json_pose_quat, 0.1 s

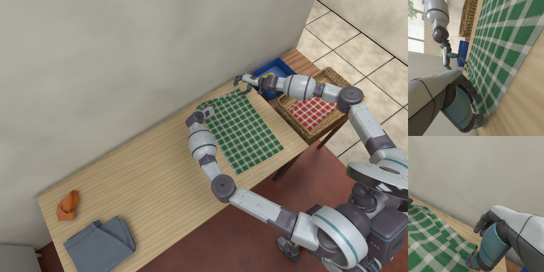R 1056 -143 38, 29 31 -91, 93 13 34, 60, tips 21 18 153, 30 98 154, 6 98 154. L 1049 172 41, 67 -9 -74, 14 99 1, 38, tips 21 -29 153, 30 -87 154, 6 -87 154. Base. Camera 291 626 1500, 37 -22 -90, -57 -82 -4
{"right": {"position": [1.056, -0.143, 0.038], "rotation": [0.014, 0.625, 0.750, 0.215], "gripper": 0.060, "thumb": [0.021, 0.018, 0.153], "index": [0.030, 0.098, 0.154], "middle": [0.006, 0.098, 0.154]}, "left": {"position": [1.049, 0.172, 0.041], "rotation": [0.359, 0.069, 0.930, -0.023], "gripper": 0.038, "thumb": [0.021, -0.029, 0.153], "index": [0.030, -0.087, 0.154], "middle": [0.006, -0.087, 0.154]}, "base": [0.000, 0.000, 0.000]}

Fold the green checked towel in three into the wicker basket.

{"right": {"position": [1.057, -0.143, 0.042], "rotation": [0.015, 0.629, 0.748, 0.211], "thumb": [0.022, 0.017, 0.153]}, "left": {"position": [1.049, 0.183, 0.043], "rotation": [0.354, 0.065, 0.933, -0.022], "gripper": 0.044, "thumb": [0.021, -0.025, 0.153], "index": [0.030, -0.092, 0.154], "middle": [0.006, -0.091, 0.154]}}
